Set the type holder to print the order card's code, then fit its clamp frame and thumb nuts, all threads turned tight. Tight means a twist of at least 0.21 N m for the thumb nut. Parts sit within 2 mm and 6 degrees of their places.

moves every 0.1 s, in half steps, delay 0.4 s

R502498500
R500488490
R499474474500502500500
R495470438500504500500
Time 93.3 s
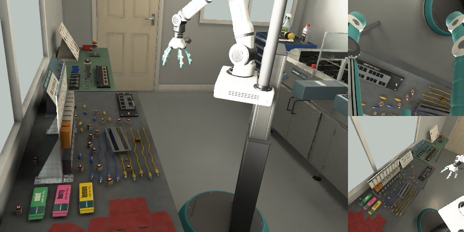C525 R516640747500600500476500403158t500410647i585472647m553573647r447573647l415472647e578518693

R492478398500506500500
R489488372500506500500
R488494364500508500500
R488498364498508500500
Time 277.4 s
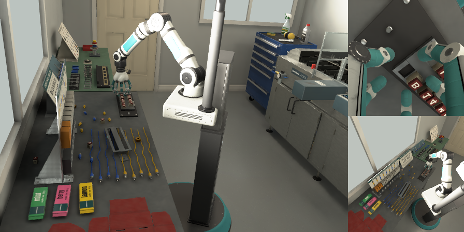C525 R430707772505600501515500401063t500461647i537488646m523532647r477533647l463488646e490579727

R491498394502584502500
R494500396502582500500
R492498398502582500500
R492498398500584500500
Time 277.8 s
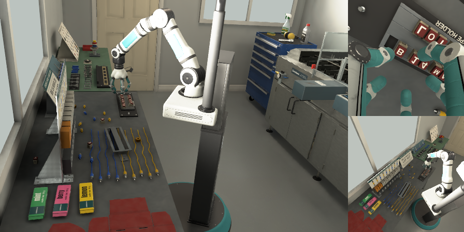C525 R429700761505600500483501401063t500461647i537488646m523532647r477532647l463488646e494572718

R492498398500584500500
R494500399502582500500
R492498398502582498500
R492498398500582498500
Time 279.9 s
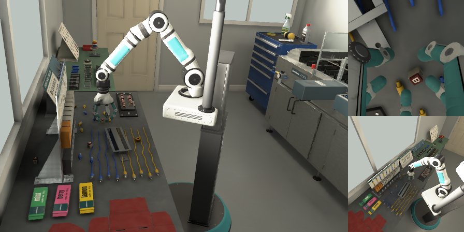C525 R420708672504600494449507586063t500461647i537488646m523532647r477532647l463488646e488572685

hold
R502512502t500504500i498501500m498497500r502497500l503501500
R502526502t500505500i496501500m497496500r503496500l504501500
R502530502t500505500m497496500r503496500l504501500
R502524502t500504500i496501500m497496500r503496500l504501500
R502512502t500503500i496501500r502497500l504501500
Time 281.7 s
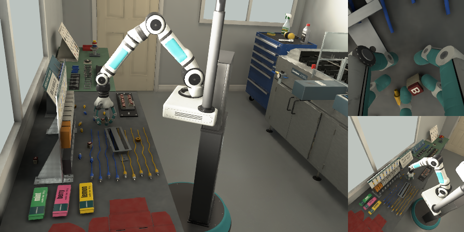C525 R420714672504600494449507585048t500469647i531490646m519526646r481526647l470490646e484574685

R509472606500420500500m499500500r502499499
R510492612502414500500
R510496612502412500500
R510498612500412500500
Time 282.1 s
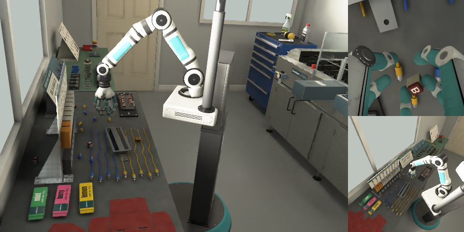C525 R421700681505600495429507570048t500469647i530490646m519526647r481526647l470490646e492569688

R510498612500412500500m498499500r501500500
R512498612502412500500
R512500612502412502500r501501500
R509500610500414502500
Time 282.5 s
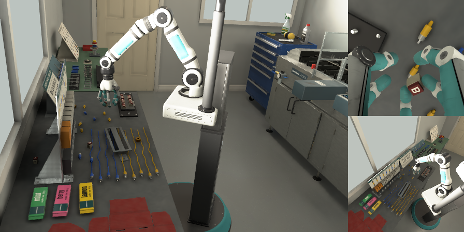C525 R423699702507600498403507522048t500469647i530490646m519526647r481525647l470490646e494567696

R509498610502416500500
R511498608502416500500
R511498606502416500500
R510498604502418502500r502500499
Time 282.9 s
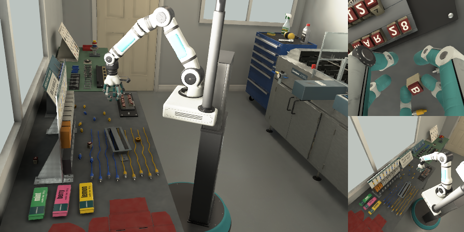C525 R425699727506600502410507458047t500469647i530490646m519526647r481525647l470490646e494568705

R510500602500420502500
R510500602500420500500
R509506594502426500500
R508516568502446500500r502500500
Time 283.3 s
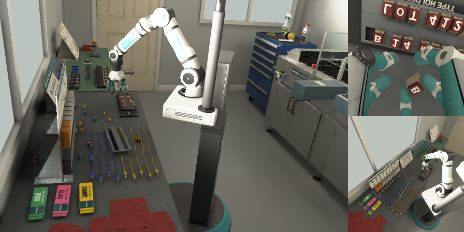C525 R427699753503600506458507409048t500469647i530490646m519526647r481526647l470490646e495570713

R505522540502468500500m498500499
R503514516502486502500
R503502504500496502500
Rr502499500
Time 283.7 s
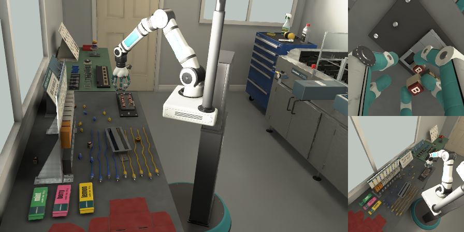C525 R429700774499600506512506401048t500469647i530490646m519526647r481526646l470490646e495573723

hold
hold
hold
R502498498
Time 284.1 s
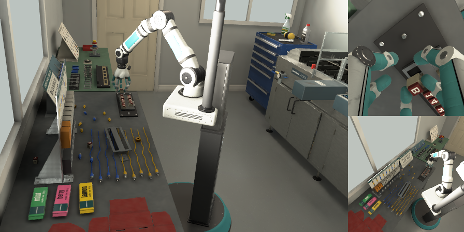C525 R429703777498600506522506403048t500469647i530490646m519526646r481526647l470490646e494576726

Rr502499499
R500498498
hold
hold
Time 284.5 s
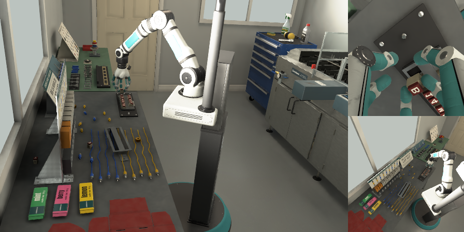C525 R429703777498600506522507403048t500469647i530490646m519526646r481526647l470490646e494576726

R502506498500496500500
R501514496
R502518498500496500500
R502520498
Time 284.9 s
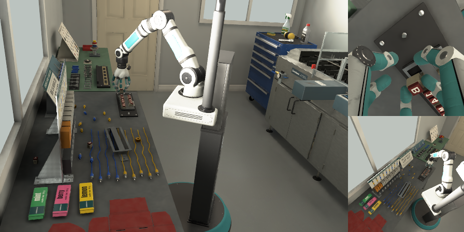C525 R429703777498600506522507403047t500469647i530490646m519526647r481525647l470490646e494576726

R502520500
R502516500
R502512500
R502510500
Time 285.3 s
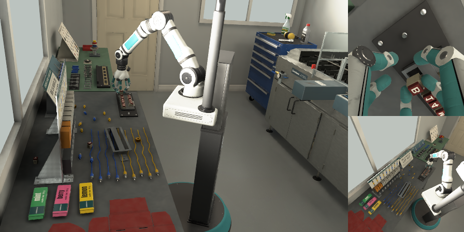C525 R429706777498600506525507403047t500469647i530490646m519526647r481525647l470490646e493577727

R502506500
R502504500r502501500
Rm498499500
hold
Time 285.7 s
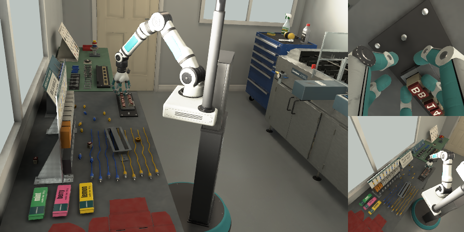C525 R429709777498600506525507403047t500469647i530490646m519526647r481525647l470490646e491578728

hold
R502498500
Rt500498500i502500501m499501500r502502500l498499500
R500498502t500494500i505499500m502504499r499505499l495498500
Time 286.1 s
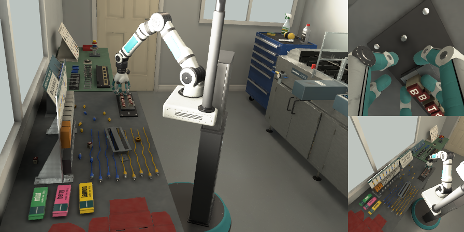C525 R429711777498600506525506403047t500469647i530490646m518526646r481526647l470490646e490579728

R501498504t500493500i507498500m504507499r498508499l493498500
R501498504t500494500m504507499r497508499
Rm503504500r497505500
R502496502m502501501r498500501
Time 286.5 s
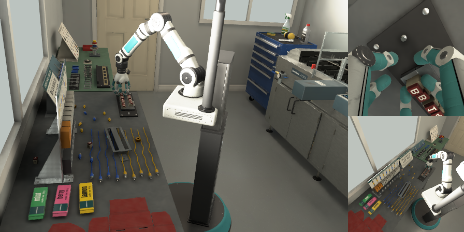C525 R429711777498600506525507403048t500468647i530490646m518526647r481526647l470490646e490579728

R502494502
R502490500
R502486498
R503472495500502500500
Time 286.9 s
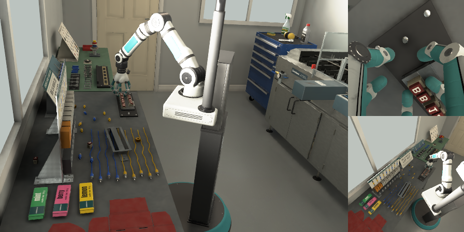C525 R428711777498600506525507403063t500461647i537488646m522532646r478534646l463488646e490579729

R506460491500510498500
R517454473495532497500
R528458452491556495500
R538474438487572494500
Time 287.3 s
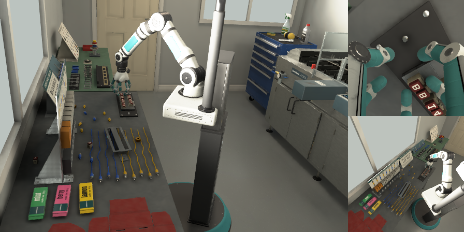C525 R428709777498600506525507403063t500461647i537488646m523532647r477532647l463488646e491579728

R541490432485580495500
R542498430483582497500
R542500430484582499500
R545500431482582503500
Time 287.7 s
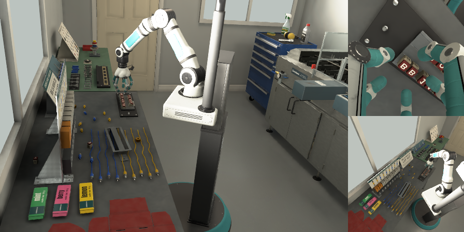C525 R433699770502600502495502400063t500461647i537488646m523532647r477532647l463488646e495573724

R545498431483582505500
R545498431485582507500
R544500429487582508500
R544500429488582510500
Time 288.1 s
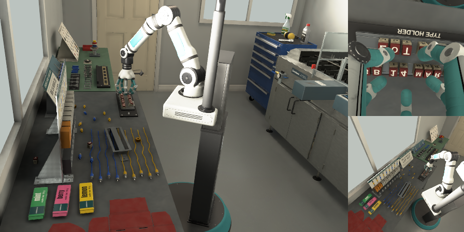C525 R441699754500599489438492422063t500461647i537488646m523532647r477532647l463488646e501568719

R541502434490576512500
R532514452494554509500
R519522472497532507500
R508516488498514502500
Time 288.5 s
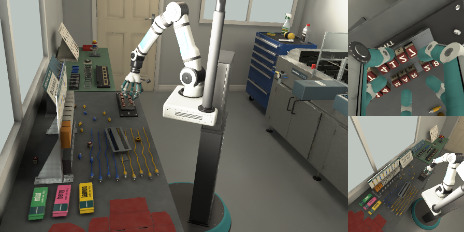C525 R450699738485597483405481474063t500461647i537488646m523532647r477532647l463488646e512561712

R504504497498504500500
hold
hold
hold
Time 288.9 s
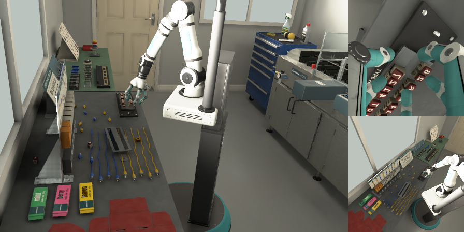C525 R455703729473595487404474510063t500461647i537488646m523532647r477532647l463488646e519558706

hold
hold
R500500502
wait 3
R508508501505486505500
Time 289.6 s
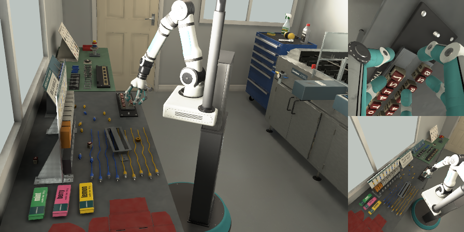C525 R455703729473595487404474511063t500461647i537488646m523532647r477532647l463488646e519558706

R512516500508474509500
R506520499505476507500
R498520498503484506500
R494518499503492504500
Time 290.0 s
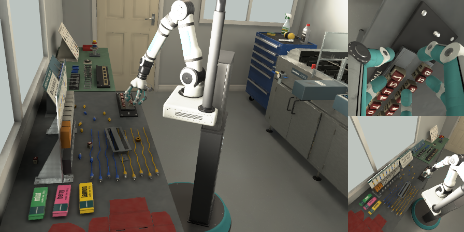C525 R455703729473595487404474509063t500461647i537488646m523532647r477532647l463488646e519558706

R496514499
R498510498
R498504500
hold
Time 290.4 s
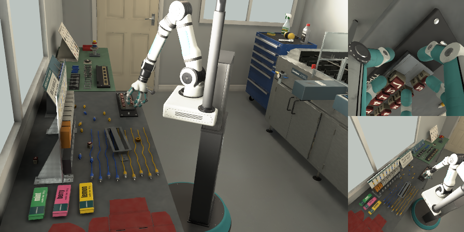C525 R456708729470594486405469493063t500461647i537488646m523532647r477532647l463488646e516559709

hold
R502500500
hold
hold
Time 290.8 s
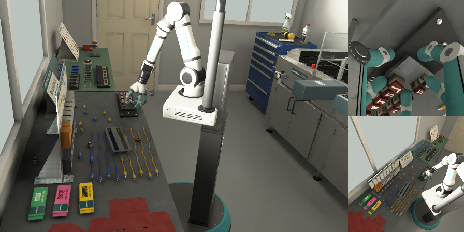C525 R455710729470594486405469493063t500461647i537488646m523532647r477532647l463488646e513560710

Rt500502500i499500500m499498500r501498500l501500500
Rt500505500i496501500m497496500r503495500l504501500
Rm497496500
Rt500505500i496502500m497496500r503496500l504501500
Rt500504500i496502500m497496500r502497500l504501500
Rt500501500i499501500m499499500r500499500l501500500
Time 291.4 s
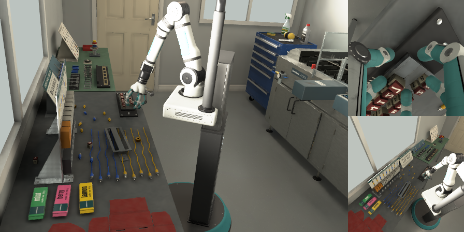C525 R455710729470594486405469493061t500462647i537488646m523531647r478531647l463488646e513561711

Rt500501500i499500500m499498499r501498499l502500500
Rt500501500i499500500m499498499r501498499l502501500
hold
Rm499499500r501498500
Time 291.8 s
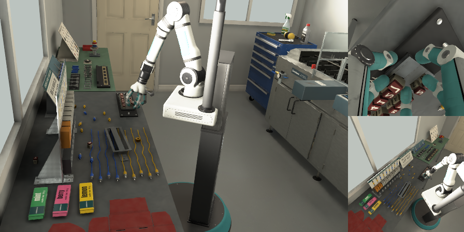C525 R455710729470594486405469493051t500467647i533489646m520527647r481527647l467489646e513561711

Ri498500500m500500501r500500501
hold
Rl502501500
hold
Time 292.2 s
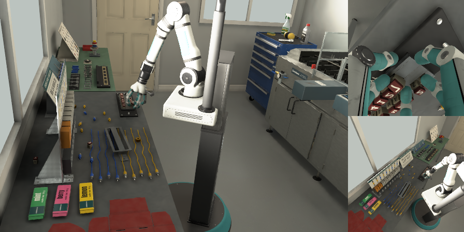C525 R455710729470594486405469493047t500468647i532490646m519525646r482526646l469489647e513561710

Rr500499500
hold
Rr500498499
hold
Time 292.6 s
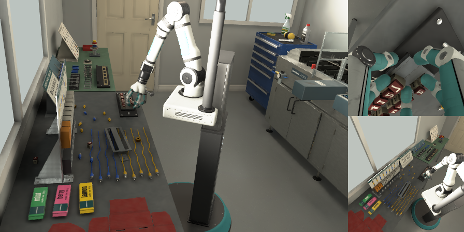C525 R455710729470594486405469493047t500469647i530490646m519525647r482527647l469490647e513561710

Rl501501500
Rr499498499
Rl501502499
R502498500500498498500
R500494502495498493500
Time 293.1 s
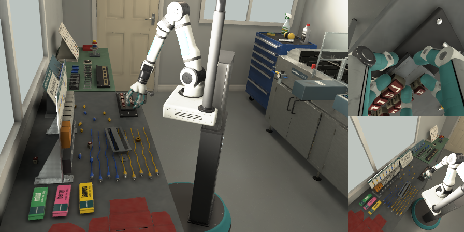C525 R455710729470594486405469493047t500469647i530490646m519525647r482526647l470490647e513561710

R499492504494500487500r499498500
R498492502497502482500
R498492500502500477500
R498494498506500475500
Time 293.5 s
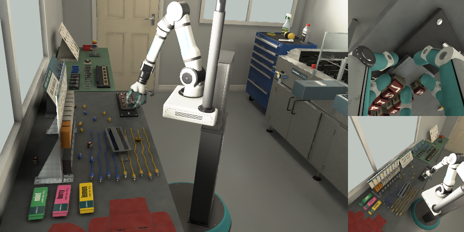C525 R455710729471595486405469492047t500469647i530490646m519525647r482526646l470490647e513561710

R496496499508500474500
R494498499508500474500r500498500
R494500501506500475500
R496500501504500479500
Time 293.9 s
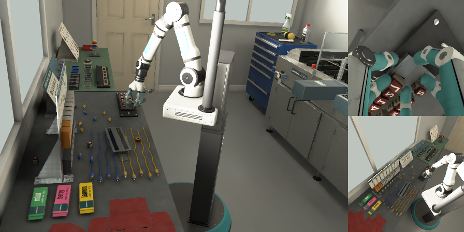C525 R455708729483597484402482493047t500469647i530490646m519525647r481525646l470490646e511561710

R498502500503500483500l500502500
R498502500502500489500
R500502500501500494500
Rr501499499
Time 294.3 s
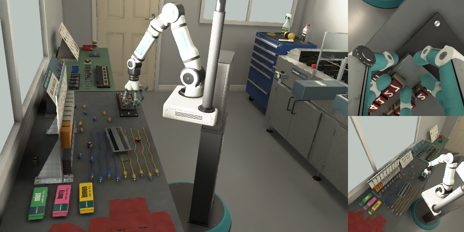C525 R454708729500599489400499492047t500469647i530490646m519525647r481525647l470490646e506563709

hold
hold
R504498497t500496500i503499500m502503499r498502500l497500500
R503498495t500493500i507498500m504506499r495505500l492499500
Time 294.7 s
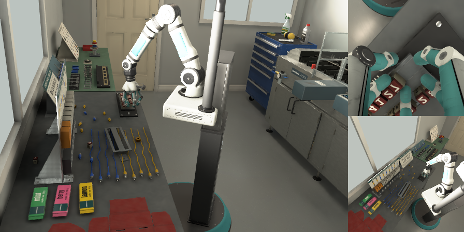C525 R453709729511599491401510492047t500469647i530490646m519525647r481525647l470490647e502565710

R503498495t500493500m504506500r494507500l491498500
R504496497r496505500
R504496497r499503500l498498500
R504494499
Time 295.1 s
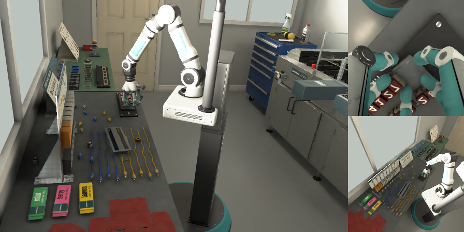C525 R453709729512599491401511492048t500468647i530490646m519525647r481526646l470490647e502565709

R502492502r501500500
R500486502l501500500
R497472505502504502500
R488460514505512505500
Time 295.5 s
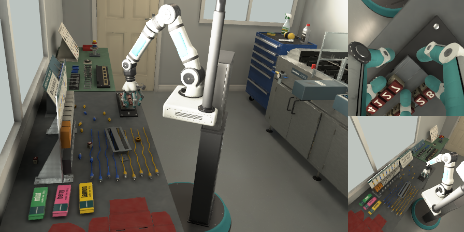C525 R454708728512599491401511492062t500461647i536488646m523531647r476532646l462489647e502565709

R469454532510524510500
R452456547513534514500
R457472542512530512500
R472490527507520507500
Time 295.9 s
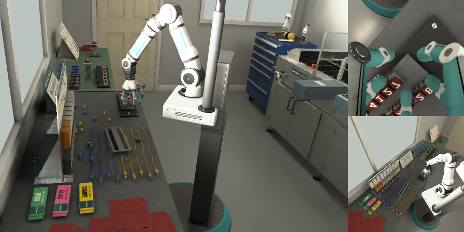C525 R453705728511599491401510494062t500461647i537488646m523531647r477532646l463488647e504563708

R488498512505510503500
hold
R502498500
hold
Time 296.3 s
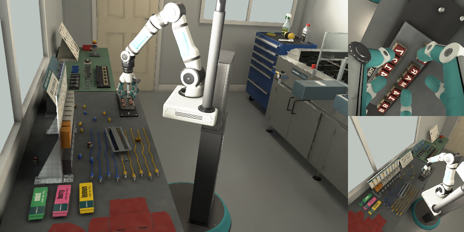C525 R444697736502600498401502515062t500461647i537488646m523531647r477532646l463488647e508562707

Rt500499500i501500501
Rt500492502i512496503m505506502r496506502l490497502
Rt500476504i535489503m514520504r486519504l464488503
Rt500460503i561481492m521529503r477531503l439480492
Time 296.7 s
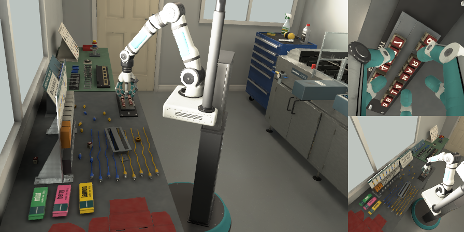C525 R443697738500600500402500519062t500461647i537488646m523531647r477532646l463488647e507562707

Rt500458498i558481486m525535498r476532499l436479482
Ri540487484m519526496r483524497
Rt500485496i516495490r490514496l479493486
Ri509497493l492497493
Ri509497493
